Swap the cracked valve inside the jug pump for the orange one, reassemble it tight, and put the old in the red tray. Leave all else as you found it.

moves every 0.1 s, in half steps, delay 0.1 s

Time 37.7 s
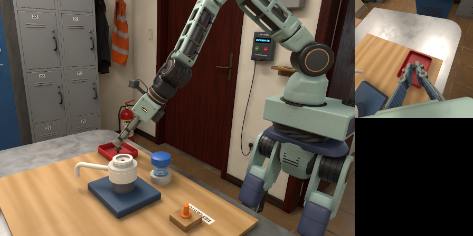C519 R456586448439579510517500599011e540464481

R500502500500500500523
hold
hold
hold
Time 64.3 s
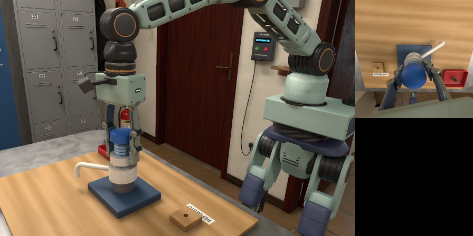C519 R469570394500600500415500553057e542476437

hold
hold
R501500498500498500500
R500500500501472498500
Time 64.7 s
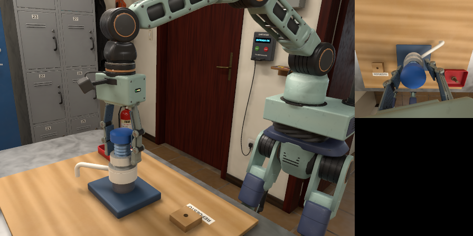C519 R469570394500600500415500553070e542476438

R499502502501432498500
R499502502500404500500
R502502499500390500500
R501500498500388500500
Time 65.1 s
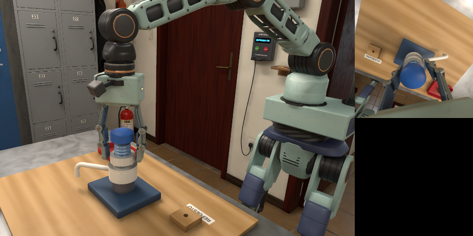C519 R469570395500600500400500491070e540477440

R501500498498386499500
R501500498498386499500
R501500498500388500500e490504522
R500500500500388500500
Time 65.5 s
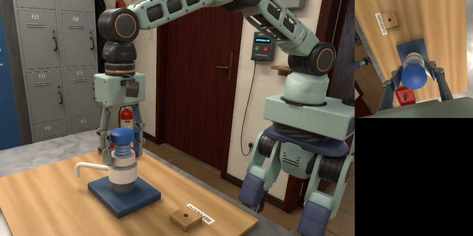C519 R469570394500600500434500425070e539477443

R500500500498388499500
R500500500498388499500
R500500500500388500500
R500500500500388500500
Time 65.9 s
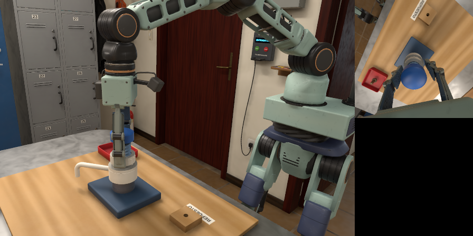C519 R469570394500600500523500403070e536479448

R500500500500388500500
R500500500500386500500e488510522
R500500500500388500500
R500500500498388499500
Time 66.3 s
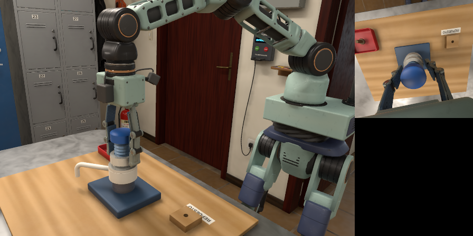C519 R469570394500600500583500443070e534480450

R501500498498388499500
R501500498500388500500
R501500498499388502500
R500500500499400502500
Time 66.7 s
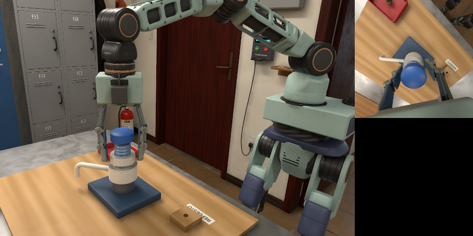C519 R469570394500600500597500524070e532482453

R499500502500420500480e490514514
R500500500500452500500
R500500500500480500500
hold
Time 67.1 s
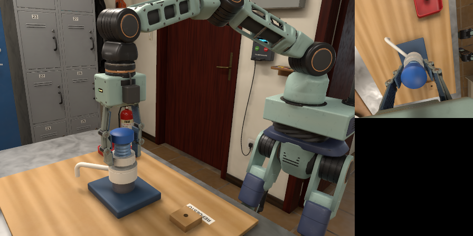C519 R469570394500600500573500568058e530484456

hold
R501498498498524499500
R501500498500558500500
R501500498500586500490
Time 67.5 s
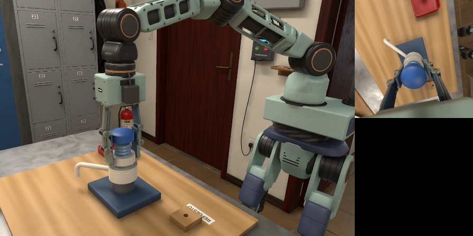C519 R469570394500600500581500559057e530484456

R500500500500602500500
R500500500500610500500
R502500501500612500500
R502500501501612498500e508494488
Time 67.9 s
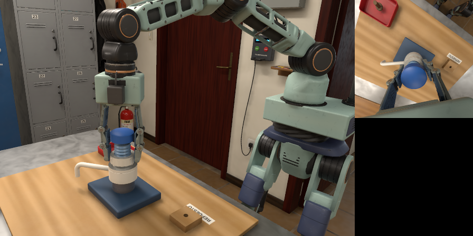C519 R469570394500600500599500485057e532481453

R502500501501614498500
R502500501501614498500
R502500501501612498500
R502500499501612498500
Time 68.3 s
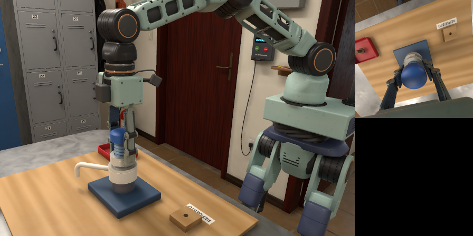C519 R469570394500600500554500416057e534479450

R504500499501612498500e508496486
R504500499501612498500
R504500499501612498500
R502502499501612498500
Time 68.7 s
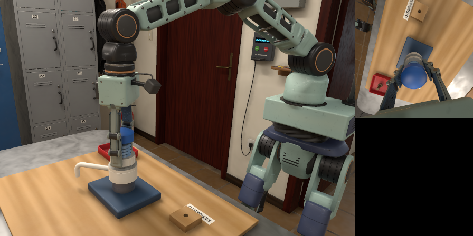C519 R469570395500600500473500404057e537478446

R502502499500612500500
R502502499500612500500
R502502499501612498500e508498486
R502502499501612498500
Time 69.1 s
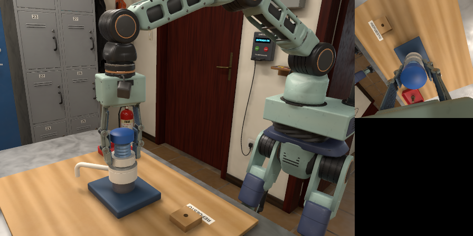C519 R469570395500600500410500457057e539477442

R501502498500612500500
R501502498501604498500
R501502498501590498500
R499502498501560498500
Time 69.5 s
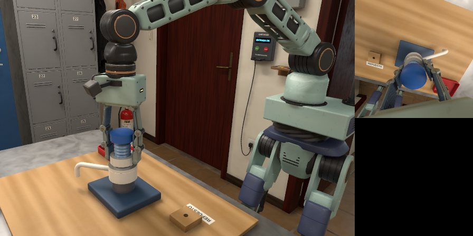C519 R469571395500600500406500535057e542476438

R499500498500526500500
R499500498500506500500
hold
R499500498500498500513
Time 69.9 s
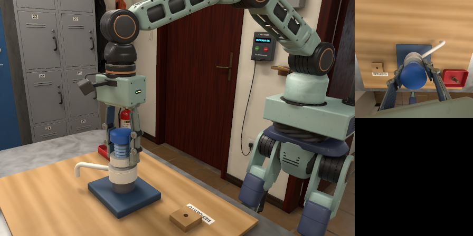C519 R469571394500600500415500553057e543476437

hold
hold
hold
hold
R499500502500474500500
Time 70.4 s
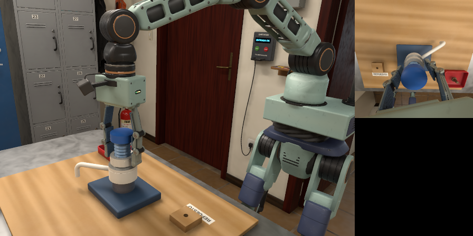C519 R469571394500600500414500552070e542476436

R500500500500432500500e489502518
R500500500500404500500
R499500502500392500500
R500500500498390499500
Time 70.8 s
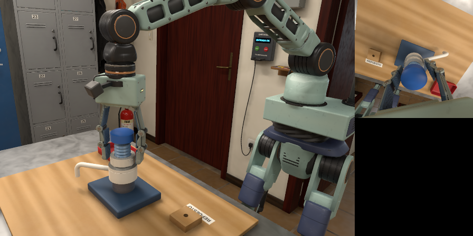C519 R469571394500600500401500511070e541477439

R501500498498386499500
R500500500500388500500
R502500501500388500500
R500500500500386500500
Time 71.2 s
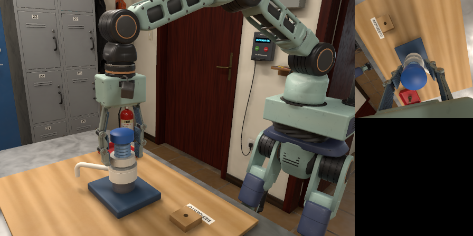C519 R469571394500600500426500433070e539477443

R500500500500388500500
R501500498500390500500e486508521
R500500500500388500500
R500502500500388500500
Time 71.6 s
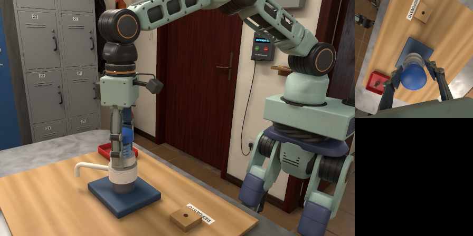C519 R469570394500600500502500400070e536478447

R501500498500388500500
R500500500500388500500
R500500500498388499500
R500500500498388499500
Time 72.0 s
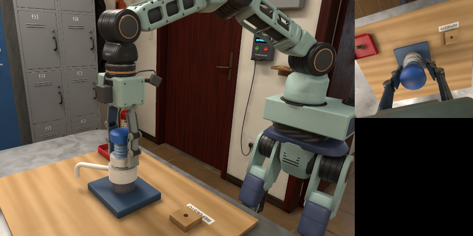C519 R469571394500600500576501435070e534480450

R500500500500388500500e487514517
R500500500500388500500
R500500500500388500500
R500500500499400502500
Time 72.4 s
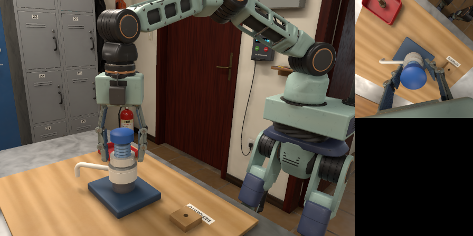C519 R469571394500600500599500514070e531483454

R501500498500422500479
R501500498500450500500
hold
hold
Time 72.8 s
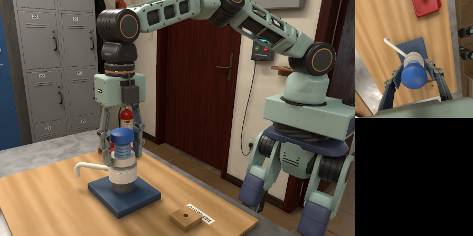C519 R469571394500600500574500567062e530484455

hold
R500500500500530500500
R500500500500574500500
R500500500500602500500e506492493
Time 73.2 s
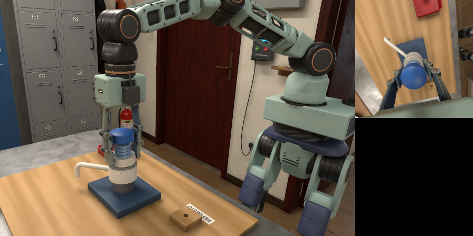C519 R469571394500600500579500562058e530484455

R500500500500610500500
R500500500500610500500
R502500501502610501500
R502502501502612499500
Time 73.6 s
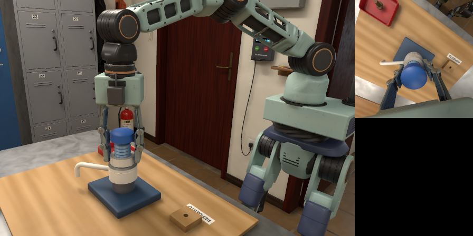C519 R469571394500600500599500487058e532482453

R504502501501610498500
R504502501500610500500e507490489
R504502501501610498500
R504502501501610498500
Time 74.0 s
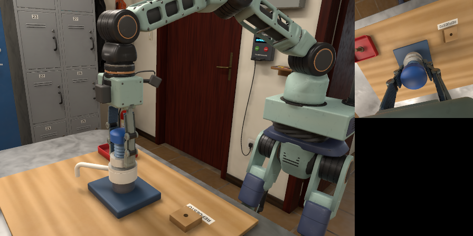C519 R469571394499600500557500418058e534479450

R504502499501610498500
R504502499501608498500
R504502499501608498500
R504502499501610498500e508496486
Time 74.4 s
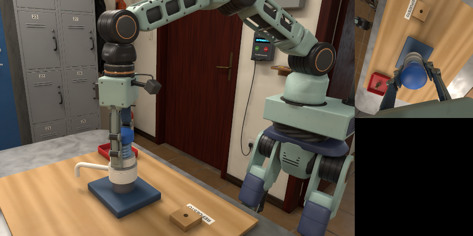C519 R469571395500600500477500403058e537478446

R505502497501612498500
R505502497501610498500
R503502497502608499500
R503502497502598499500
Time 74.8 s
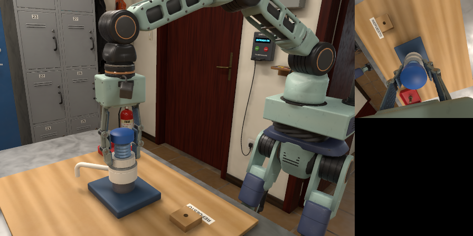C519 R469571395500600499412500452058e539477442

R501502496501586498500
R501502496500572500500e504502493
R501502498500558500500
R499502502500538500500
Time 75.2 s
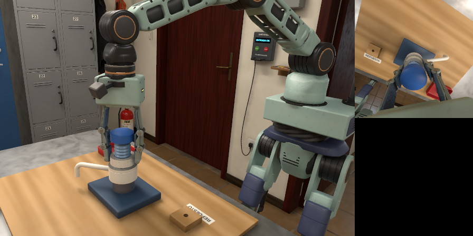C519 R469571394500600500401500515058e541477439

hold
hold
R500502500500506500500
R500502500500512500500
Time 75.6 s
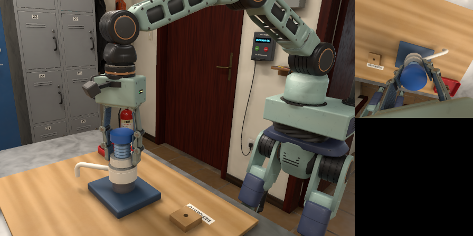C519 R469571394500600500404500530057e541477439

R500502500500518500500
R500502500500520500500
R500500500500518500500
hold
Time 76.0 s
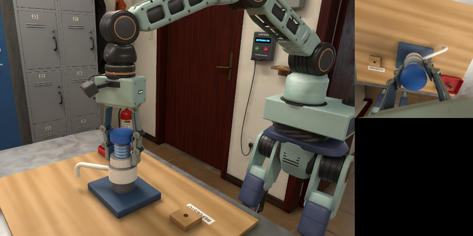C519 R469571394500600500408500538058e541477438

R500500500500506500500
hold
hold
R500500500500502500520
